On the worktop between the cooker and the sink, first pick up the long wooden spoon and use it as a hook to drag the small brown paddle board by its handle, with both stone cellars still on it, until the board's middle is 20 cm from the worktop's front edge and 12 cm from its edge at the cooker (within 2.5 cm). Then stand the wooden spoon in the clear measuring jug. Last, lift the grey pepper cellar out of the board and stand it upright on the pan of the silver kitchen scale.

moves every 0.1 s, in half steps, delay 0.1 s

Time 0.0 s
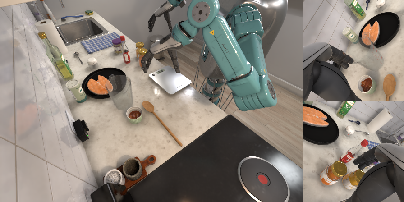C550 R509588451500600500402500519096t515488623i521606624m504606625e536545519 L505582356500600500598500481096t515512623i521394624m504394625e573583322

hold
Lm500502500
Li498500500m500519499
Li496500500m500544485
Li495500500m501555462
Lm502540457
Li498500500m502517469
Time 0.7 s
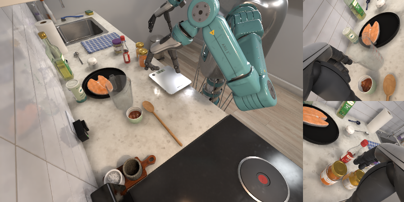C550 R509588451500600500402500519096t515488623i521606624m504606625e536545519 L505582356500600500598500481076t515512623i517395624m505448599e573583322

L500500500m501504487
Lm500501493
Li500501500
L501508496500496500500t500494501i500506501m500500497
L503518489500490500500t500489501i500511501
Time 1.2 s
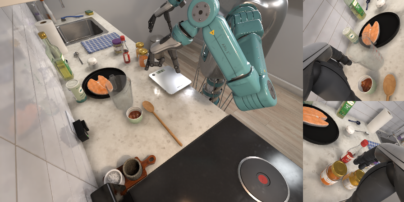C550 R509588451500600500402500519096t515488623i521606624m504606625e536545519 L505583356500600500598500481071t515512623i516396624m506456575e573583322

L504532482497484500500t500488501i500514498
L505542474497478500500t500489499i499514492
L505548472497476500500t500490493i500513484
L507550470496474499500t500488485i501511485
L505550469496474499500t500489484i501510491
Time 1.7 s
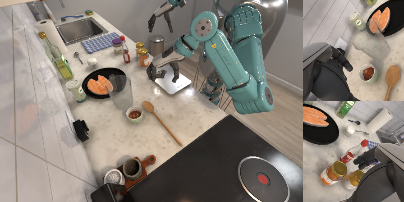C550 R509588451500600500402500519096t515488623i521606624m504606625e536545519 L506593350500600498600500499040t515493621i516420613m506456575e577591324

L505550469497474500500t501490489i501510498
L507550470497474500500t501488495i500505500
L507550470496474499500t501492499i500502500
L505550472496474499500t500496499i501507498m500500498
L505550472497474500500t500502500i500502500m500501500
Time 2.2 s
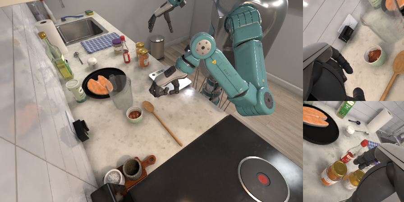C550 R509587451500600500402500519096t515488623i521606624m504606625e536545519 L508606342502600496597499523019t517477607i517429608m506456574e584600328

L507550470497474500500t500500499i500501500m500500501
L505550469497474500500i500501500m500500501
L505550472496476499500t501492498i502508497m500500498e524512510
L505548472496476499500t500498500i500499500m500500499e523510508
L505548474497478500500m500500501e520514511
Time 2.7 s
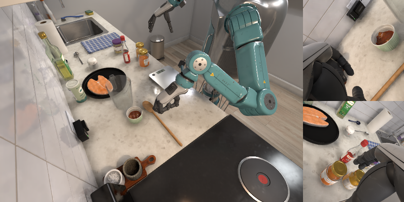C550 R509587451500600500402500519096t515488623i521606624m504606625e536545519 L510619334504600494589499545012t517473605i518436606m506457573e591606331

L504548482499482501500t500502501m500500501
L503548486497488500500
L503546491499494499500
L501544496500496500500
L499544499
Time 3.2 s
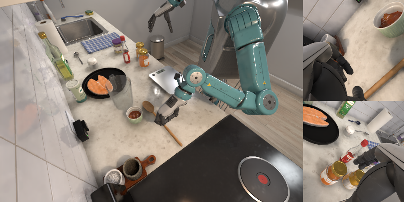C550 R509587451500600500402500519096t515488623i521606624m504606625e536545519 L511632330505600493583500556016t517475606i517431607m506457574e595610335

L500538500
L500530500
L500518500
L500508500
hold
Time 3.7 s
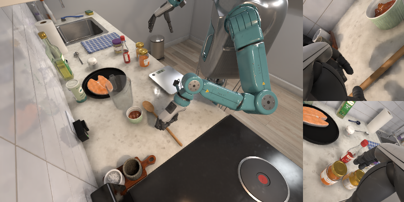C550 R509587451500600500402500519096t515488623i521606624m504606625e536545519 L511640330505600493583500556016t517475606i517431607m506457574e598613337

hold
hold
L500506500i500501500
L500514500i499500500
L501522499t500497499i500502499m500500499
L503528500t500498500i500502500m500499500
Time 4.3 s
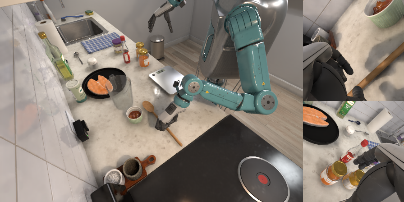C550 R509588451500600500402500519096t515488623i521606624m504606625e536545519 L511642330505600493583500556016t517475606i517432607m506457574e599613338

L501528499t500498500i500502500m500499500
L500524500t501495499i501505499m500500498
L499518501t500501500i500501500m500500501
L500512500t500497499i500504499m500500499
L500506500t500501501i500499501m500500501
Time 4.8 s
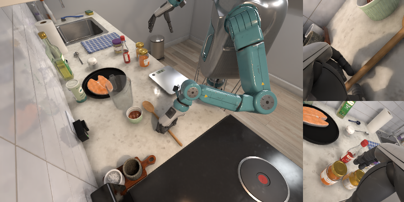C550 R509588451500600500402500519096t515488623i521606624m504606625e536545519 L511648330505600493583500556010t517471606i518435607m506456573e600615340

Lm500500501
hold
Lt500498500i500501501
L500504500t500496500i500504501
Lt500496500
Lt500496500i500504501
Li500504501
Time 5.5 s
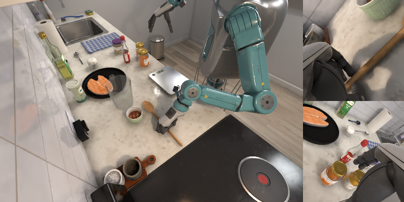C550 R509588451500600500402500519096t515488623i521606624m504606625e536545519 L511648329504600493583501556005t517468606i518438607m506456574e600615340

Li500504500
Lt500498500i500505500
Lt501499498i501503498
Lt502491494i502509495m500500497
Lt502483489i503515490
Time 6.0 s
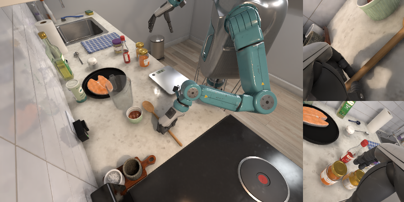C550 R509588451500600500402500519096t515488623i521606624m504606625e536545519 L511648329504600493583501556001t518466606i518442607m506456574e600615340

Lt502482490i503516490m500500497
Lt502482490i503517490m500500497
Lt502483491m500500497
Lm500500497
Lm500500497
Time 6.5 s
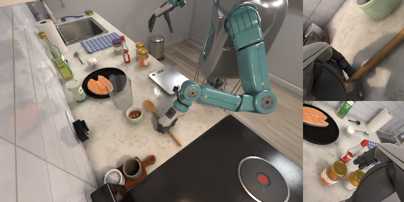C550 R509587451500600500402500519096t515488623i521606624m504606625e536545519 L511648330504600493583500556000t518463604i519443606m506456569e600615340

L501500499
L501492499m500500497
L500478500e497488489
L499458499503500503500t503483490m500500497
L498446493507500507500
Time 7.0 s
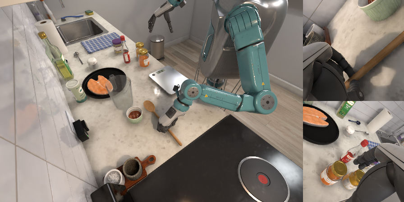C550 R509587451500600500402500519096t515488623i521606624m504606625e536545519 L511646329505600493583500556000t517463605i519443607m506456565e600614339

L494448483516498513500
L491456475524496518500i504518488m500499499
L490464470529496522500
L491470472527496524500
L491472472527494524500
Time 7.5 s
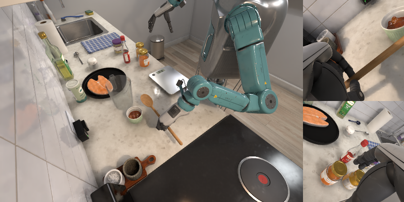C550 R509588451500600500402500519096t515488623i521606624m504606625e536545519 L509634325492599509581502558000t517463605i519443607m506455563e600614339

L490472470529494525500
L488472472529496525500
L490474473527496524500
L491474472527496524500
L490476470527496524500
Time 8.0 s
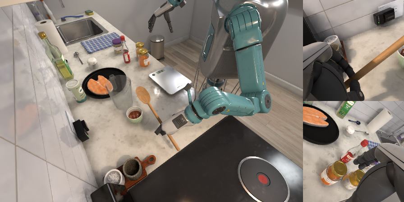C550 R509588451500600500402500519096t515488623i521606624m504606625e536545519 L505626319470589533578504562000t517463605i519443607m506455563e599617342

L490476473527494524500
L490476473527494524500
L490476473527496524500
L490476473529496522500
L487478473529496522500
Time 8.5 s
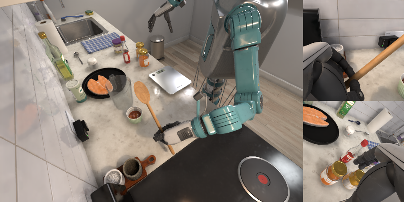C550 R509587451500600500402500519096t515488623i521606624m504606625e536545519 L502619312450569552575504566000t517463605i519443607m506455563e594619343

L487480473527494524500
L487486473527494524500
L487492473527496524500
L486496472529496525500
L484500473527496524500
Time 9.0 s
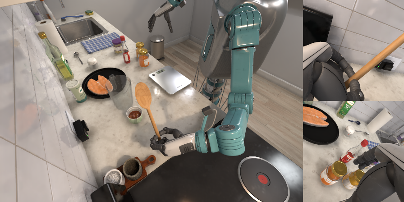C550 R509587451500600500402500519096t515488623i521606624m504606625e536545519 L498613305436542564571502570000t517463605i519443607m506455563e587621345

L484504473529494522500
L484506473527494521500
L486508478523496520500
L488506483517498514500
L494502492509498508500
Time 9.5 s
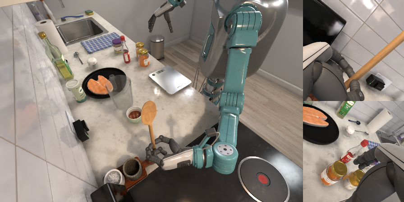C550 R509588451500600500402500519096t515488623i521606624m504606625e536545519 L493613299428511568569499573000t517463605i519443607m506455563e578621346

hold
L500500500
hold
hold
Le524494487
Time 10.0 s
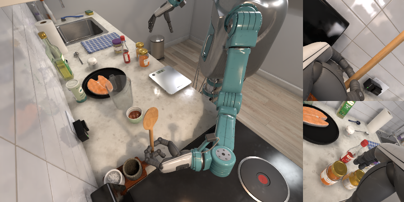C550 R509588451500600500402500519096t515488623i521606624m504606625e536545519 L492613297427505568568499573000t517463605i519443607m506455563e576621346

Le545486477
Le551480471
Le545476471
Le542472471
Lt503483491e536470471
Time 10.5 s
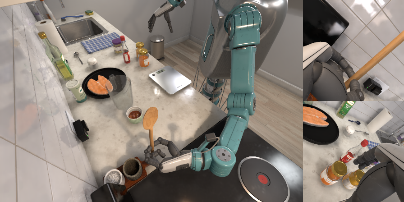C550 R509587451500600500402500519096t515488623i521606624m504606625e536545519 L492613297427506568568499573000t517463605i519443607m506455563e586617341

L500500500e532468473
Le524474478
hold
hold
hold
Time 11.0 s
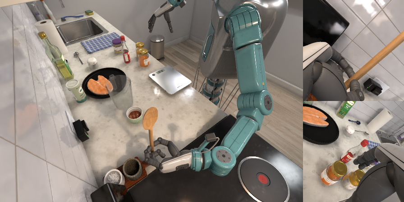C550 R509588451500600500402500519096t515488623i521606624m504606625e536545519 L492613297427506568568499573000t518463605i519443607m506455563e593611335

L496508501
L490516502
L492522500
L494522500
L499520501
L500516500
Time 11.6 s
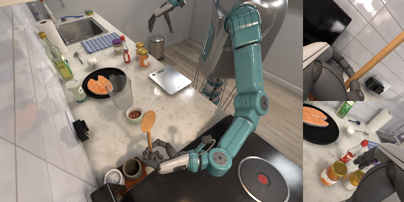C550 R509588451500600500402500519096t515488623i521606624m504606625e536545519 L491617298427506568568499573000t518463605i519443607m506455563e590612336

hold
hold
hold
L500504500
L500510500
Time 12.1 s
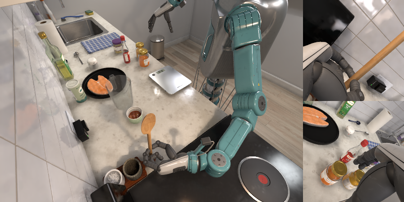C550 R509587451500600500402500519096t515488623i521606624m504606625e536545519 L491619298427506568568499573000t518463605i519443607m506455563e590613337

L503514506497500503500
L507516510492500506500
L513512513485500513500
L517508517483500517500
L519504521486500514500
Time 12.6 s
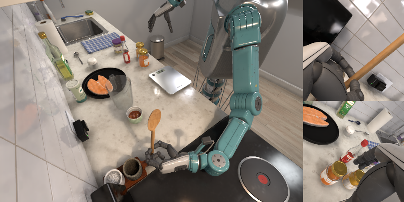C550 R509588451500600500402500519096t515488623i521606624m504606625e536545519 L493622300426506567568509573000t517463605i519443607m506455563e589616339

L522502524489502509500
L524504529
L527504532
L530504535
L533502541
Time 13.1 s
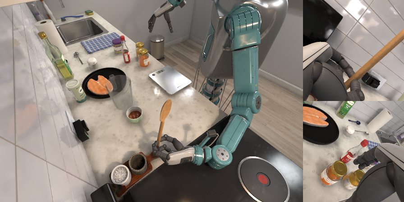C550 R509588451500600500402500519096t515488623i521606624m504606625e536545519 L499623307426506567567518572000t518463605i519443607m506455563e594621345

L536502543e551512530
L537504545e550508532
L537504545e549508533
L536502546e546508536
L536502546e544508538
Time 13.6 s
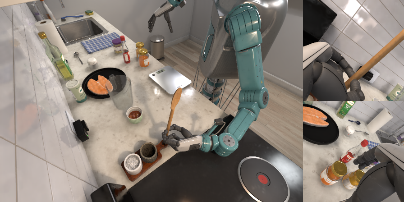C550 R509588451500600500402500519096t515488623i521606624m504606625e536545519 L508623318426506567567518572000t518463605i519443607m506455563e607624353

L537504545e541504538
L537504545e540502539
L537504545e539502541
L537504545e539500541
L536504546t503484491i504518487e537498542
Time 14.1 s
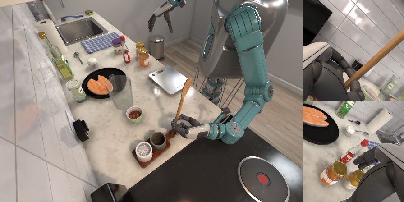C550 R509588451500600500402500519096t515488623i521606624m504606625e536545519 L517623329426506567567518572000t518463605i519443607m506455563e618625364

L536502546e536498543
L536502546e535496545
L537502545e533494546
L537502545e533492546
L537502545e537484539
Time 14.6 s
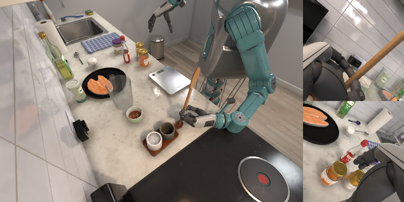C550 R509587451500600500402500519096t515488623i521606624m504606625e536545519 L527623341426506567567518572000t518463605i519443607m506455563e628624375

L536502546e543476533
L536502546e543470531
L537502545e543468531
L537502545e540466531
L536502543e539466529
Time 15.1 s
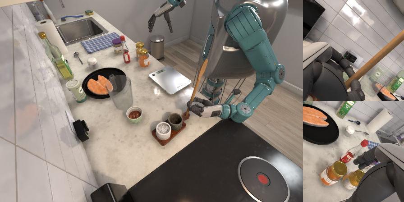C550 R509588451500600500402500519096t515488623i521606624m504606625e536545519 L536623352426506567567518572000t519463605i519443607m506455563e638618384

L536502543e537464531
L536502543e533464529
L530502538e529466522
L523502528e523470511
L513502515e513482504
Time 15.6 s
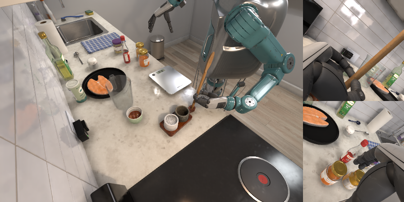C550 R509588451500600500402500519096t515488623i521606624m504606625e536545519 L545623362426506567567518572000t519463605i519443607m506455563e647609392

Le506492500
hold
L500502503
L500502503503500500500
L496500496507500496500e510486479
L491498489513500490500e515472453
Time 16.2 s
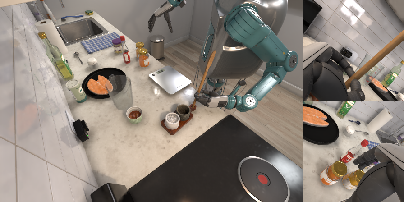C550 R509588451500600500402500519096t515488623i521606624m504606625e536545519 L545623364426506567567517572000t519463605i519443607m506455563e649607393

L486494480520500483500e519458435
L481490476522500480500e513456429
L484478485517500486500e509464450
L493464493508500494500e507472473
L499446499501506499500e508474483
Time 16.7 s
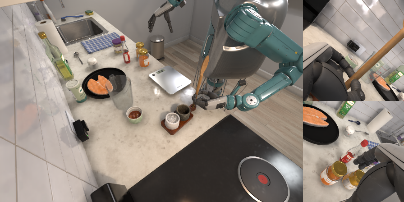C550 R509587451500600500402500519096t515488623i521606624m504606625e536545519 L542620359427505569568497573000t519463605i519444607m506455563e652597378

L497432500500516500500e504478476
L487422499494524500500e494488460
L473420493487526499500e484496442
L452434489476518499500e465502424
L433452485467510499500e455502414
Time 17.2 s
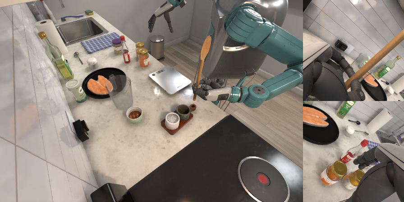C550 R509588451500600500402500519096t515488623i521606624m504606625e536545519 L539602359439509578579499562000t519463605i519444607m506455563e652592368

L423462484465506499500e447498409
L421466484463504498500e439488407
L425466485462504499500e437478413
L429466490462504499500e437472422
L435468492462504499500e435470432
